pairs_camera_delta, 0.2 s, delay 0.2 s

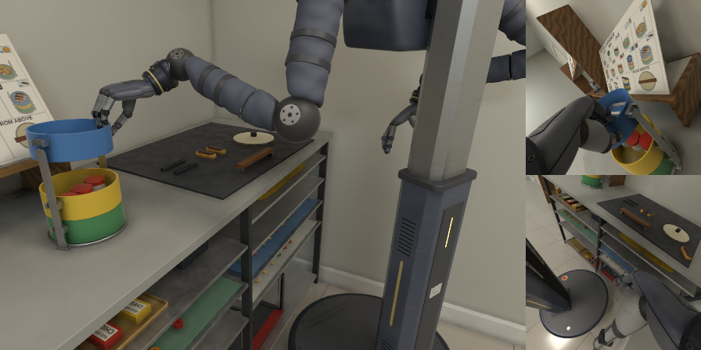R 455 -89 1186, 15 99 3, -97 14 19, 96, tips 15 -12 123, 21 106 124, 4 106 125, -13 107 122, -28 104 102. L -348 -103 839, -37 92 15, 78 22 58, 0, tips 16 -37 124, 21 -53 126, 4 -50 124, -13 -51 121, -28 -60 109. Base. Camera 1253, 0 -92 -39

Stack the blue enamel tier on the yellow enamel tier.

R: position x=+1 y=+0 z=+0 thumb thumb_x=+0 thumb_y=+0 thumb_z=+0 index index_x=+0 index_y=+0 index_z=+0 middle middle_x=+0 middle_y=+0 middle_z=+0 ring ring_x=+0 ring_y=+0 ring_z=+0 little little_x=+0 little_y=+0 little_z=+0 | L: position x=+1 y=+6 z=+3 rotation rx=+0.8 ry=-0.1 rz=+0.2 thumb thumb_x=-3 thumb_y=-17 thumb_z=-6 index index_x=-1 index_y=+10 index_z=-4 middle middle_x=+0 middle_y=+1 middle_z=-1 ring ring_x=+1 ring_y=+4 ring_z=-2 little little_x=+0 little_y=+1 little_z=+0 | base forward=+0 left=+0 turn_left=+0.0
